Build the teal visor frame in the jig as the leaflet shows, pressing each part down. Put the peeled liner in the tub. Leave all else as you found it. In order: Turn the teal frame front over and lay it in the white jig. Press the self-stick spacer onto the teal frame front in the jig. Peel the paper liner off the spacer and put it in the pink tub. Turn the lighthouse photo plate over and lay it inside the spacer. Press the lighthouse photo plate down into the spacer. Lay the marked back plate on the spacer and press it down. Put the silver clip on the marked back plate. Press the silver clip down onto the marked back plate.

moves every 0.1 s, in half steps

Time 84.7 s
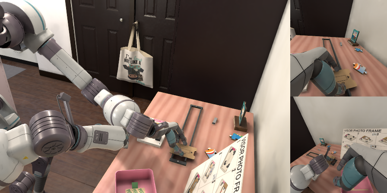C533 R484634394507575566599500489010t521536653i523579655m509554592e349627325 L552686442560576476464500407028t522476653i522408655m509446585e445669520

L502480501
L500462500m500500496
L497450503500502500500
L494448509500508500500m500499497
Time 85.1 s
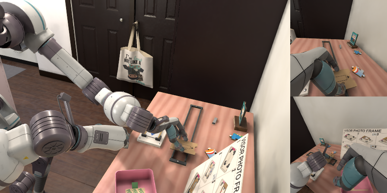C533 R484634394507575566599500489010t521536653i523579655m509554592e349627325 L551678442560576475462500407028t522476653i522408655m509446581e446668520

L493450517500514500500e512496539
L491458522500520500500e510500556
L487474527500528500500
L483488532500534500500
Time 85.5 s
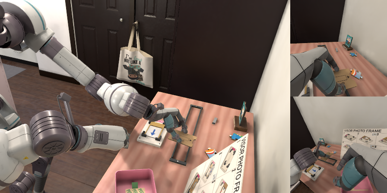C533 R484634394507574566599500489010t521536653i523579655m509554592e349627325 L549670446555576466448500415029t522476653i522408655m509445579e448668530

L482500536499536502500
L482502536499538502500
L482502536500540500500e488508601
L479504537500540500500e488502603
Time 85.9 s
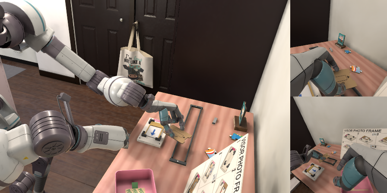C533 R484634394507574566599500489010t521536653i523579655m509554592e349627325 L544670453544577453427501432029t522476653i522408655m509445579e445671549

L481504538497538501500e487498598
L482504536497538501500e484494595
L482502536500540500500e487488594
L482502536500540500500e486484591
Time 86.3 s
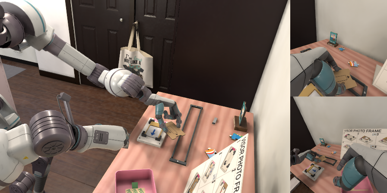C533 R484634394507574566599500489010t521536653i523579655m509554592e349627325 L539671460530577443411501454029t522476653i522408655m509445579e442670569

L482504536499540502500e487480587
L484502535497540501500e489474584
L484502535497540501500e489468582
L482504534497538501500e491464578
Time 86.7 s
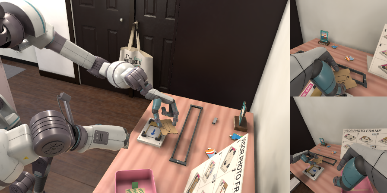C533 R484634394507574566599500489010t521536653i523579655m509554592e349627325 L535671466513577437402500481029t522476653i522408655m509445579e440665586

L482502534499538502500
L482504534499540502500
L484502535499540502500
L484504535497538501500
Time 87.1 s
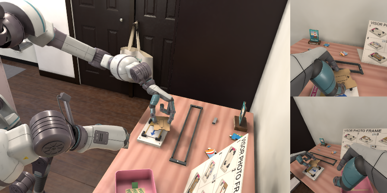C533 R484634394507574566599500489010t521536653i523579655m509554592e349627325 L530672473495577436400500508029t522476653i522408655m509445579e439656599

L485504533497536501500
L486506529499534502500
L490508524499530502500
L493510519499522502500
